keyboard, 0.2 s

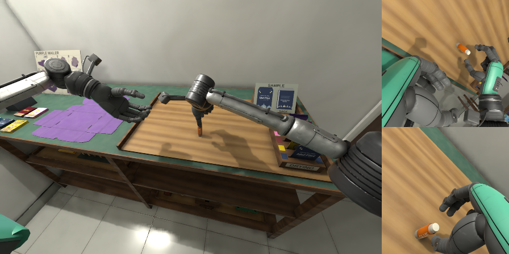R 11 348 427, 4 100 8, 8 -8 99, 42, tips 15 18 124, 24 75 126, 6 76 125, -10 40 65, -22 39 59. L -159 217 362, 97 1 -23, -5 -97 -25, 40, tips 15 -19 124, 21 -74 125, 4 -74 125, -12 -75 121, -27 -77 109. Base. Head 18 29. Camera 1206, -5 67 74, 100 7 0

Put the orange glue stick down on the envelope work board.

R> r42
